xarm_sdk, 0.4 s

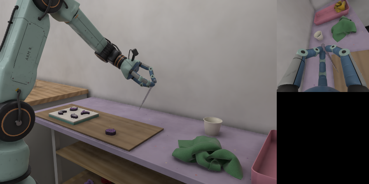R 468 -138 203, 30 -82 -48, -65 19 -74, 4, tips 0 -8 145, 13 9 147, -6 2 145. Camera -215 -677 357, 72 65 -22, 67 -74 1
arm.set_servo_cartesian([467.8, -137.9, 203.2, -123.2, -28.5, -142.8])
arm.set_gripper_position(26)
arm.move_thumb(0.0, -8.4, 144.5)
arm.move_index(12.6, 8.7, 146.6)
arm.move_middle(-6.4, 2.1, 144.5)

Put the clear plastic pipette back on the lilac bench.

arm.set_servo_cartesian([521.4, -229.0, 204.0, -122.9, -27.8, -141.8])
arm.set_gripper_position(0)
arm.move_thumb(0.0, 0.2, 140.0)
arm.move_index(-4.2, -0.9, 136.6)
arm.move_middle(8.5, -1.2, 136.4)
